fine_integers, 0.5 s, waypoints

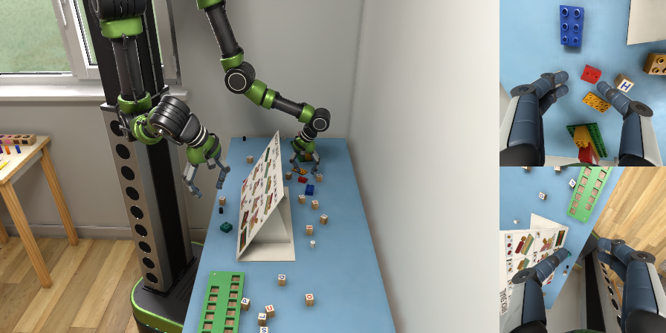R 356 -322 1087, 1 0 -100, -64 -77 -1, 43, tips 0 -31 145, 12 30 147, -12 30 147. L 440 296 800, 10 2 -99, -98 -17 -10, 42, tips 0 30 146, 12 -29 147, -12 -29 147. Base. Camera 841 -1066 1693, -37 77 -53, 91 42 -3
35565,-32186,108730,-29501,10674,-77,4337,0,-3087,14549,1151,2960,14675,-1151,2960,14675,43961,29553,79988,-23419,19746,-1004,4199,0,3011,14558,1152,-2897,14663,-1152,-2899,14699,0,0,0

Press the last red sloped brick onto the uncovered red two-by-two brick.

35550,-32199,108729,-29504,10674,-76,4428,0,-3113,14553,1152,3047,14695,-1151,3046,14695,44443,29303,77812,-23401,19739,-1027,4194,0,3025,14556,1151,-2826,14661,-1152,-2866,14691,-3,6,2
